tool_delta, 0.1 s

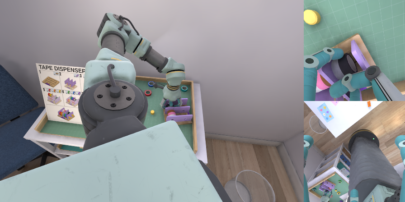R 411 143 -269, 0 100 0, -96 0 -27, 142, tips 0 -82 147, 71 41 147, -71 41 147. L 97 632 485, 0 100 6, -8 -6 99, 44, tips 0 -28 102, 27 -14 147, -27 -14 148. Base. Head 68 51. Camera 687, 0 78 63, 100 0 0

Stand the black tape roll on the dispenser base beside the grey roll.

R500500500500500500500i500500500m500500500 L500499500500500500497t500500500i498500500m502500500 B500500500
